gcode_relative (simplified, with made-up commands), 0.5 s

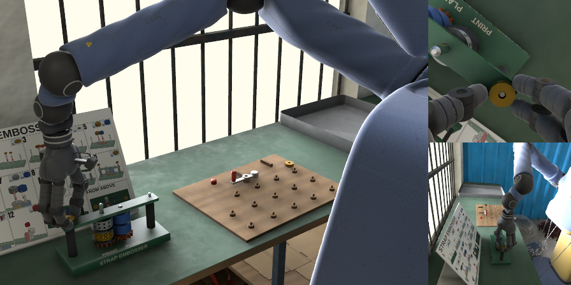R 714 324 952, 0 0 -100, -49 87 0, 26, tips 0 -25 176, 15 23 178, -15 24 178. Camera -291 751 1581, 70 -60 -40, -65 -76 0

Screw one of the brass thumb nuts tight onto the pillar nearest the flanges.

G91 G1 X0.0 Y0.0 Z-1.2 A0.0 B0.0 C0.0 S18.3
M100 (thumb) 0.0 4.3 0.1
M100 (index) 0.0 -3.3 1.1
M100 (middle) 0.0 -5.3 0.1
